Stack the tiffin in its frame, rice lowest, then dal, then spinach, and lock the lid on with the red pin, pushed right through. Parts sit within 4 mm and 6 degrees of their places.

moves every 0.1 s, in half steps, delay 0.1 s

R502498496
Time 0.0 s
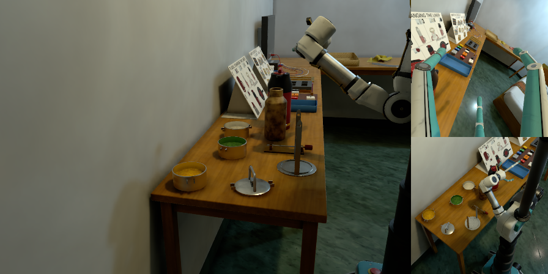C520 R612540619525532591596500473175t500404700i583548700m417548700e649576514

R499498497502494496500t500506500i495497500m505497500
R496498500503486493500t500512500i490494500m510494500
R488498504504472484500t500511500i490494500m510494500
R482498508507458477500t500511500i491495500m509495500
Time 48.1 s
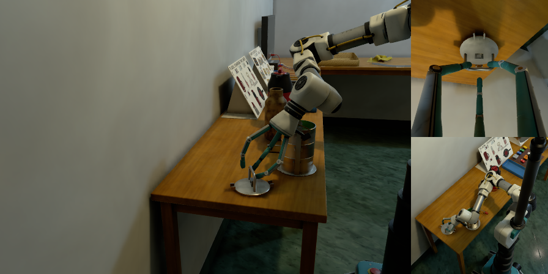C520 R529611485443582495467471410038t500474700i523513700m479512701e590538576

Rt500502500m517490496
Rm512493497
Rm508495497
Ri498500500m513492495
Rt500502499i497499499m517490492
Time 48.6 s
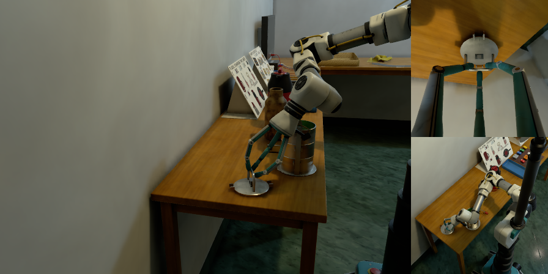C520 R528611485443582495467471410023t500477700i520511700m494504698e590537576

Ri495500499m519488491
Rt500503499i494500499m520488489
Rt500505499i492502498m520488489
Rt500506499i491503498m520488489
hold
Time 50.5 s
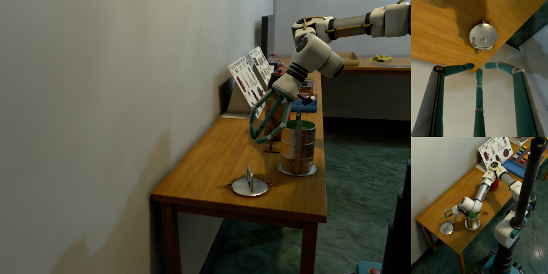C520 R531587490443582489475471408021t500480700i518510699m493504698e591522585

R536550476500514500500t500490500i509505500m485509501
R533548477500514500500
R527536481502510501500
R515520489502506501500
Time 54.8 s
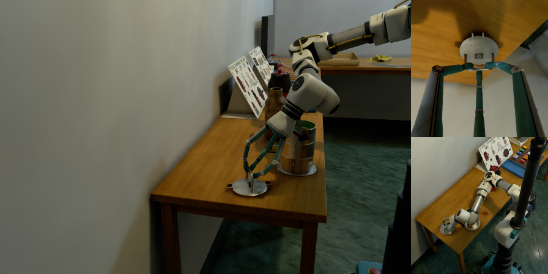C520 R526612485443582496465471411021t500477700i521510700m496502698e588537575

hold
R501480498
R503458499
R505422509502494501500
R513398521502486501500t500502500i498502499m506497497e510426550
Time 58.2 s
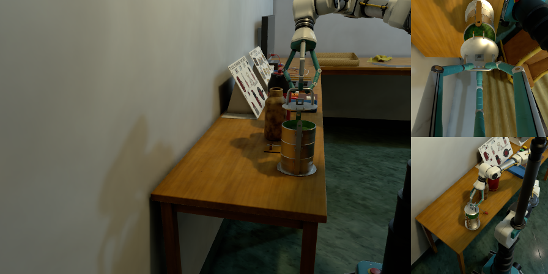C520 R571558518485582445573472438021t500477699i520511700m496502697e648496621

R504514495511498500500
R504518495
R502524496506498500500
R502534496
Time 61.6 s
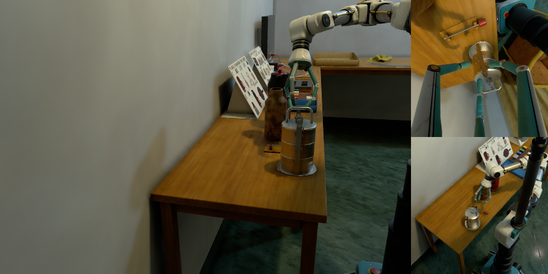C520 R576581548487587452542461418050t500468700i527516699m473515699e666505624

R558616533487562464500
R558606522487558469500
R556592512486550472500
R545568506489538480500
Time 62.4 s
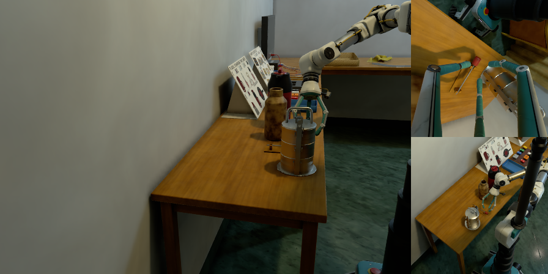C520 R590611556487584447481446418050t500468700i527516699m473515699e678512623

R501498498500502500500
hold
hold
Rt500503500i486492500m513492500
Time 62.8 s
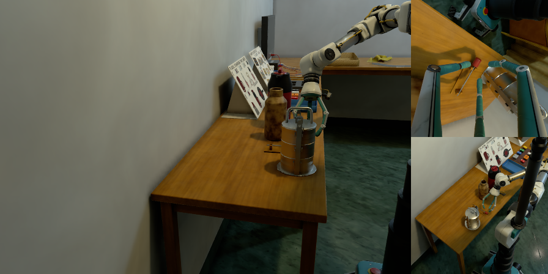C520 R591611556487584447480445419050t500468700i527516699m473515699e679512623

hold
Rm510494500
hold
hold
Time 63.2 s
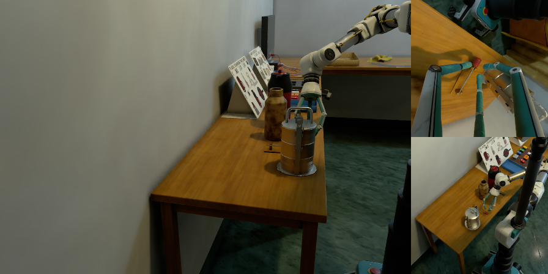C520 R591611556487584447480445419027t500471700i514508699m487508699e679512623

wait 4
R501512487
R500526480
R498536473
R496538472
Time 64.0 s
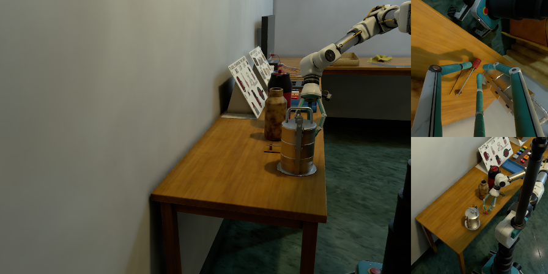C520 R590613555487584447480445419027t500471700i513508699m487508699e677512623

R496534472
R497530477
R498518484
hold
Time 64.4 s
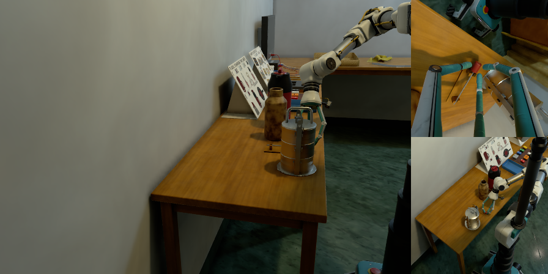C520 R590619551487584447480445419027t500471700i513508699m487508699e672514623

hold
hold
R502498496t500506500i494496500m506497500
hold
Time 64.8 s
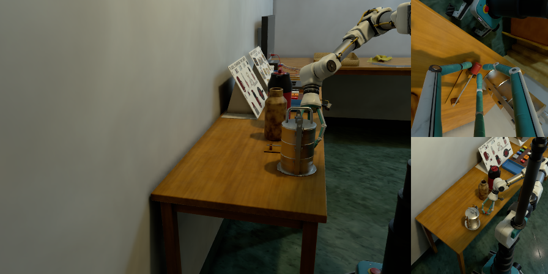C520 R590620550487584447480445419027t500471700i513508699m487508699e671515623

hold
Rt500504500i497498500m503498500
Rt500507499i496497499m503496500
Rt500508499i496496499m503495500
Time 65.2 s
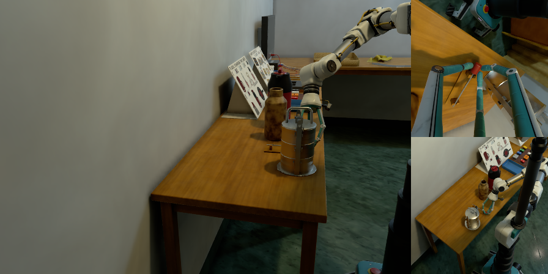C520 R590620550487584447480445419016t500476700i508506700m492506700e671515623

Rt500509498i496495499m503494499
Rt500510497i497494498m503493497
Ri497493497m503492496
hold
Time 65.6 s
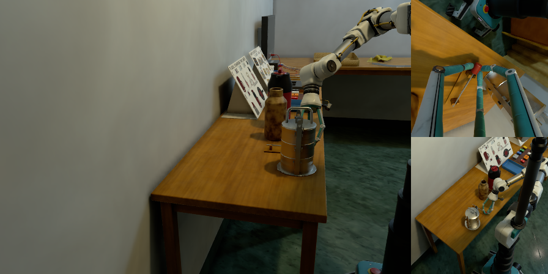C520 R590620550487584447480445419014t500477700i507505700m493505700e671515623

hold
hold
R501480498
R497462497
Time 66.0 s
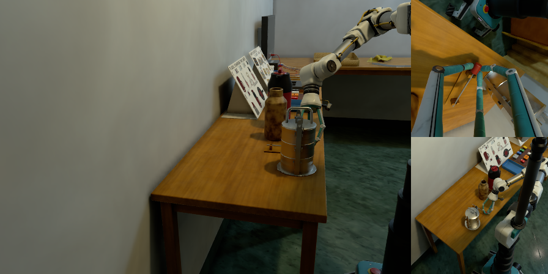C520 R590620550487584447480445419014t500477700i507505699m493505699e671515623

R483442499504508500500
R464432502508516497500
R433420505516526494500e472476504
R406410502523532492500
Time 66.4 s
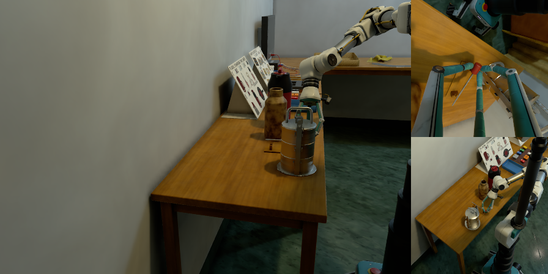C520 R587613550485585449476447419014t500477700i507505699m492505699e673513623

R386402493529538488500
R375400482533540483500
R372402468534546482500e332446477
R373406451533550479500e313434459
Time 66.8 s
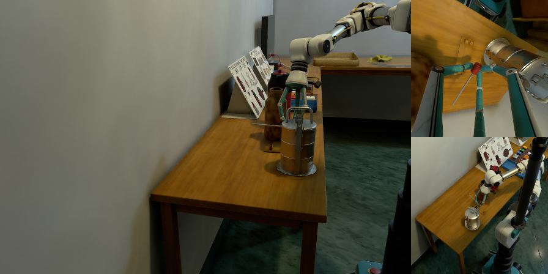C520 R570598551482592466457461418014t500477700i507505699m492505699e657508623

R383412427529556477500e308426435
R393418403524562478500e310430414
R416432378518566482500e325438399
R437444361513566484500e347448393
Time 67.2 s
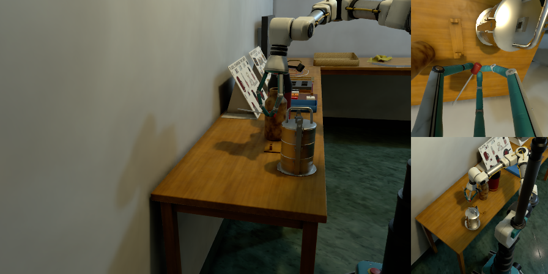C520 R549584542487598487430482431014t500477700i507505699m492505699e624496613

R466462349508564490500e373460395
R486476342504562495500e392468396
R507488338499558502500e411474402
R522498338498554506500
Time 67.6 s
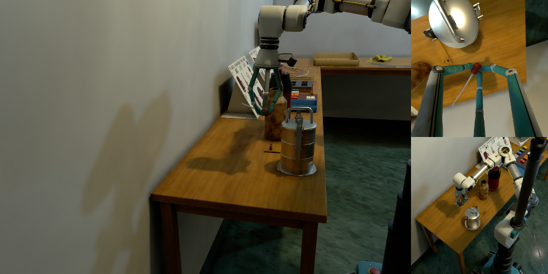C520 R541577519492600497408491461014t500477700i507505699m492505699e600488594

R536506342498550510500
R544512343498548510500
R550516343499546513500
R555518347498542514500e438498374
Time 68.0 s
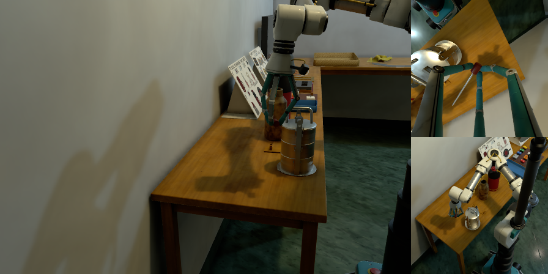C520 R546577493487599500401487490014t500477700i507505699m492505699e587485576

R556520361500536515500
R553518379501532513500
R540514409500524511500
R529510436499516508500
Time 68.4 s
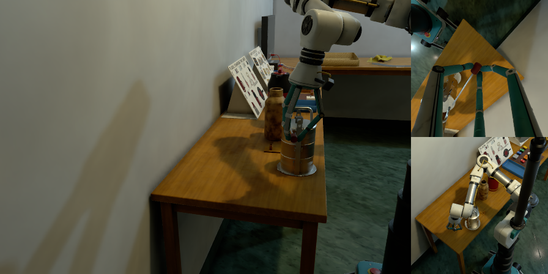C520 R555581469479598504403479512014t500477700i506505699m492505699e577485554

R516506466
R509502484499504502500
hold
R502498496
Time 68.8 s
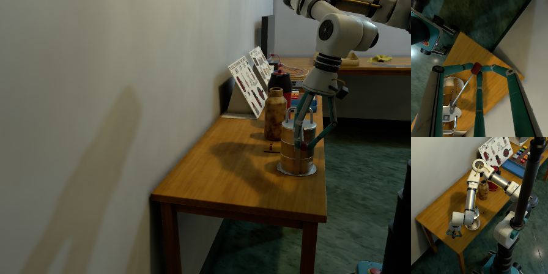C520 R558582461476597506405476519014t500477700i506505699m492505699e575486545

hold
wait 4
R498500506503498499500
R495500511504498500500
R496500516504498500500
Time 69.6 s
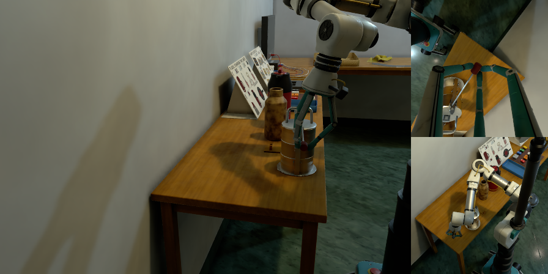C520 R558582462477597506405476519014t500477700i506505699m492505699e575486545

R499500517
R505500519
R505498519
R506498518
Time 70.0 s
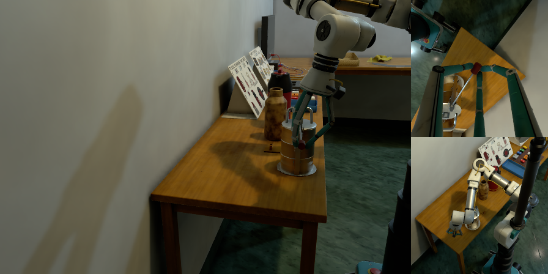C520 R558583465477597507405476518014t500477700i506505699m492505699e575486547

R506498516
hold
hold
hold
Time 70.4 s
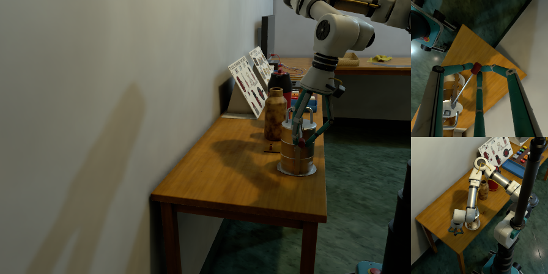C520 R558582468477597507405476518014t500477700i506505699m492505699e576485550

hold
R506498516
R510498534
R513498551e519492549
R515498558e523490555
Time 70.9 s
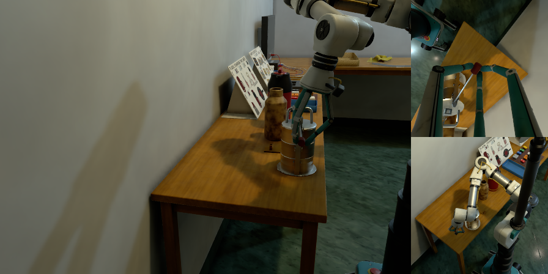C520 R559582471477597507405476518014t500477700i506505699m492505699e577485553

R516498561
R516498561
R516498561
R517498559
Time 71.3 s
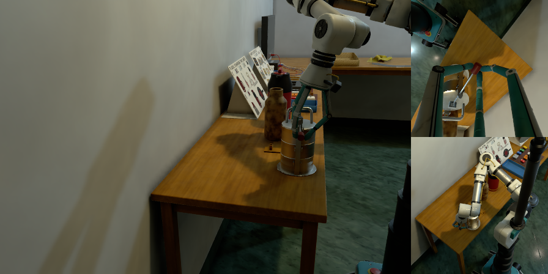C520 R561583482477597507405476518014t500477700i506505699m492505699e581484563

R514498554503500499500
R513498547
R510498539
R508498532
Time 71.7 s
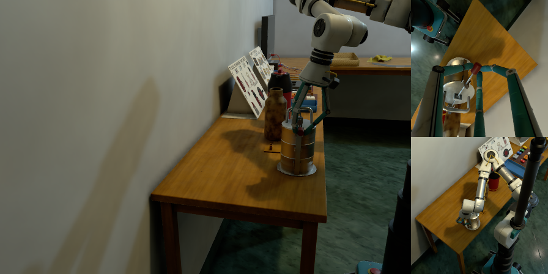C520 R563582492477597507405476518014t500477700i506505699m492505699e585484572

R508498527
R507498525
R508498523
R508498523e519496527
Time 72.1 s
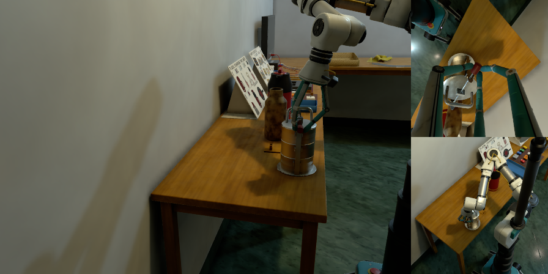C520 R564582497477597508405476518014t500477700i506505699m492505699e588484577

Re514494519
hold
hold
hold
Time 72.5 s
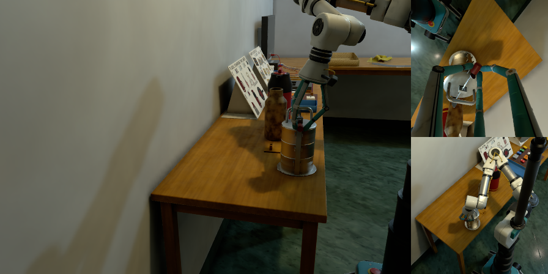C520 R565582499477597508405476518014t500477700i506505699m492505699e590483580

Rt500501499i501500500m500500501
R501498498499500502500t500501500m500500501
Rt500500501m500500499
R502494496t500499500i501500500m499500499
R505478489i502500500m498500500
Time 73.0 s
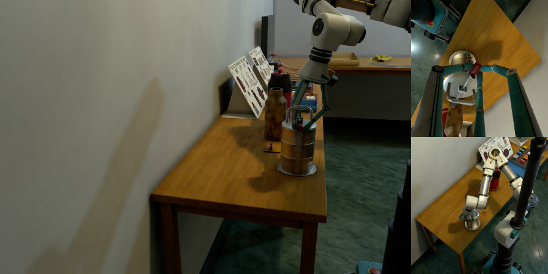C520 R565582499476597507405476518017t500475700i507506699m492506700e590483580

R506456476t500498499i502501500m497501500
R502434464t500495500i506503500m493503500
R496418453t500490500i515508500m485508500
R487408443t500487500i519510500m482510500
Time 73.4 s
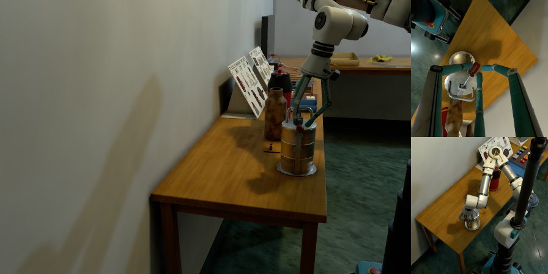C520 R565577497476597507405475518024t500472700i510507699m488507699e590480578

R482406438t500485500i519510500m482510500
R484420446t500485500i516509500m484509500e498450458
R487438458t500484500i515509500m485509500
R493464475t500487500i513507500m488507500
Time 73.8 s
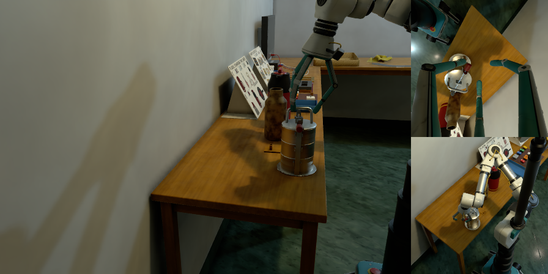C520 R563562488476597507405475518071t500453700i534520699m465519699e589470571

R496482488t500494500
Rt500501500m497502500
Rt500503500
R502498496t500504500
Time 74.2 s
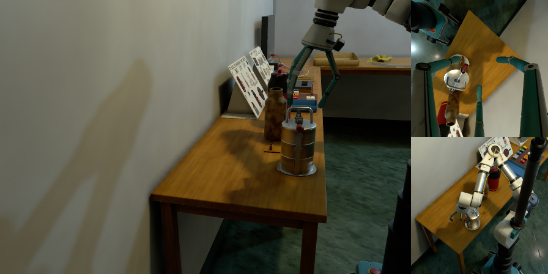C520 R562558485476597507405475518097t500442700i547527699m454526700e589467568

hold
hold
hold
hold
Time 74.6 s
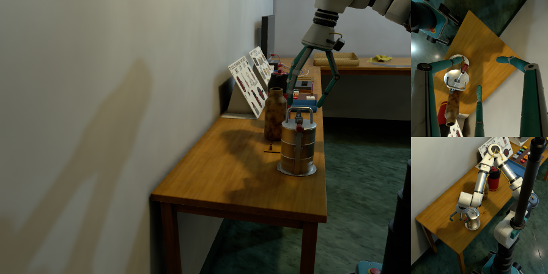C520 R562558485476597507405475518095t500446700i547527699m454527700e589467568

hold
hold
hold
hold
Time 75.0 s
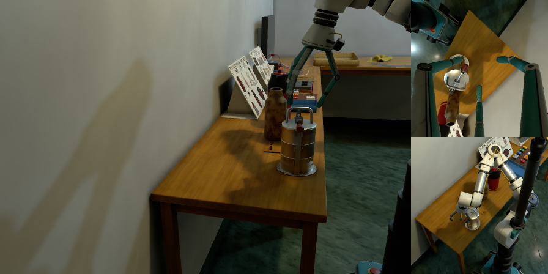C520 R562558485476597507405475518095t500446700i547527699m454527700e589467568

done
